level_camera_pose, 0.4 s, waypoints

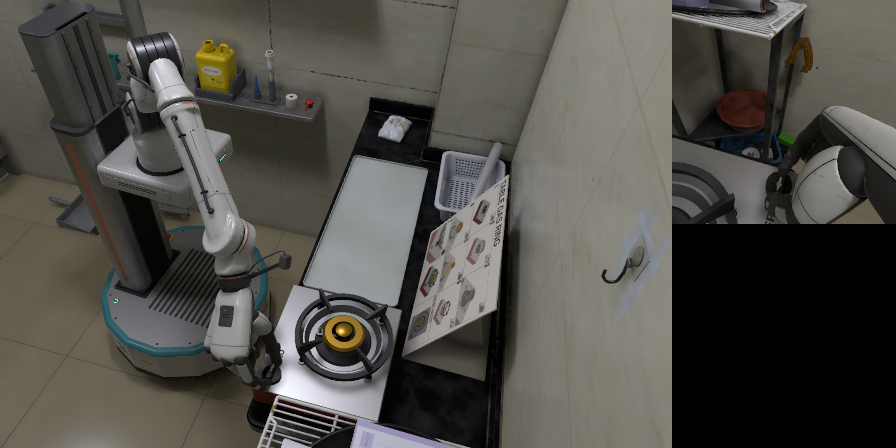R -107 962 515, 41 91 -9, -33 5 -94, 16, tips 22 41 176, 22 92 176, 9 64 89, -14 61 80, -31 59 72. Camera 1060, 2 71 70, 100 -3 0
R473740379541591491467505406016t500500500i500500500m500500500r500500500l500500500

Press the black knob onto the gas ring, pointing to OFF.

R474739379540591493467507406001t506552477i509450477m500499500l501500500
